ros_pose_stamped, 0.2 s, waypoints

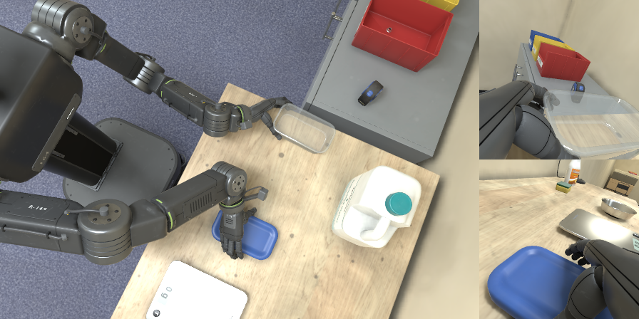R 616 -18 16, 42 2 -91, 12 -99 3, 81, tips 13 -22 96, 18 102 96, 3 104 95, -11 103 94, -24 99 77. L 585 300 32, 87 -1 -50, -1 -100 0, 81, tips 13 9 104, 17 -85 105, 3 -86 105, -10 -84 102, -23 -82 88. Camera 594 -37 1042, -8 18 -98, 91 42 1
right_pose: {position: {x: 0.6160, y: -0.0183, z: 0.0162}, orientation: {x: 0.975, y: 0.062, z: 0.215, w: 0.002}}
right_gripper: {position: 0.0806}
right_thumb: {thumb_x: 0.0129, thumb_y: -0.0224, thumb_z: 0.0960}
right_index: {index_x: 0.0176, index_y: 0.1023, index_z: 0.0955}
right_middle: {middle_x: 0.0032, middle_y: 0.1042, middle_z: 0.0951}
right_ring: {ring_x: -0.0105, ring_y: 0.1027, ring_z: 0.0940}
right_little: {little_x: -0.0239, little_y: 0.0992, little_z: 0.0766}
left_pose: {position: {x: 0.5851, y: 0.2997, z: 0.0317}, orientation: {x: 0.865, y: -0.004, z: 0.502, w: 0.001}}
left_gripper: {position: 0.0806}
left_thumb: {thumb_x: 0.0126, thumb_y: 0.0088, thumb_z: 0.1037}
left_index: {index_x: 0.0172, index_y: -0.0851, index_z: 0.1048}
left_middle: {middle_x: 0.0033, middle_y: -0.0855, middle_z: 0.1048}
left_ring: {ring_x: -0.0105, ring_y: -0.0837, ring_z: 0.1022}
left_little: {little_x: -0.0235, little_y: -0.0825, little_z: 0.0885}

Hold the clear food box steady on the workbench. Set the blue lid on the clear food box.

right_pose: {position: {x: 0.6154, y: -0.0182, z: 0.0134}, orientation: {x: 0.975, y: 0.062, z: 0.215, w: 0.002}}
right_thumb: {thumb_x: 0.0129, thumb_y: -0.0214, thumb_z: 0.0970}
right_index: {index_x: 0.0176, index_y: 0.0993, index_z: 0.0975}
right_middle: {middle_x: 0.0032, middle_y: 0.1032, middle_z: 0.0961}
right_ring: {ring_x: -0.0106, ring_y: 0.1025, ring_z: 0.0941}
right_little: {little_x: -0.0235, little_y: 0.0991, little_z: 0.0766}
left_pose: {position: {x: 0.5854, y: 0.2994, z: 0.0317}, orientation: {x: 0.865, y: -0.004, z: 0.502, w: 0.001}}
left_gripper: {position: 0.0677}
left_thumb: {thumb_x: 0.0126, thumb_y: 0.0008, thumb_z: 0.1047}
left_index: {index_x: 0.0172, index_y: -0.0781, index_z: 0.1058}
left_middle: {middle_x: 0.0033, middle_y: -0.0791, middle_z: 0.1054}
left_ring: {ring_x: -0.0105, ring_y: -0.0787, ring_z: 0.1022}
left_little: {little_x: -0.0235, little_y: -0.0801, little_z: 0.0903}
